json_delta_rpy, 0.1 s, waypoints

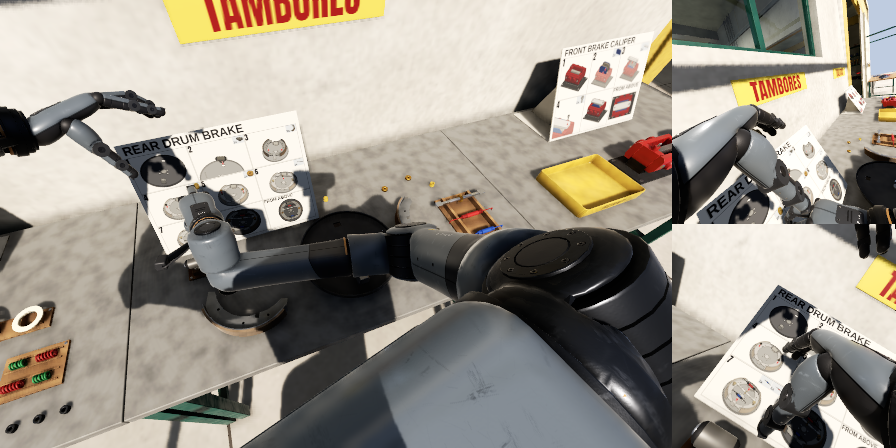R 633 33 135, 47 12 -87, 88 -11 46, 96, tips 17 -13 122, 29 106 123, 6 107 125, -13 40 67. L 640 36 359, -12 -62 -78, -60 67 -44, 96, tips 17 13 122, 29 -106 123, 6 -107 125, -18 -107 121. Camera 113 -38 673, 51 -31 -81, -52 -85 0

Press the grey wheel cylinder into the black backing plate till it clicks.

{"right": {"position": {"x": -31.7, "y": 34.5, "z": -1.1}, "rotation": {"roll": -3.3, "pitch": 8.0, "yaw": -5.1}, "thumb": {"thumb_x": -0.1, "thumb_y": 0.3, "thumb_z": 0.1}, "index": {"index_x": 0.0, "index_y": -0.1, "index_z": 0.0}, "middle": {"middle_x": 0.0, "middle_y": -0.1, "middle_z": 0.0}, "ring": {"ring_x": 0.1, "ring_y": -0.2, "ring_z": 0.0}}, "left": {"position": {"x": 0.1, "y": -0.7, "z": 0.0}, "rotation": {"roll": 0.2, "pitch": -0.3, "yaw": 0.0}, "thumb": {"thumb_x": -0.1, "thumb_y": -0.1, "thumb_z": 0.0}, "index": {"index_x": 0.0, "index_y": 0.1, "index_z": 0.0}}}
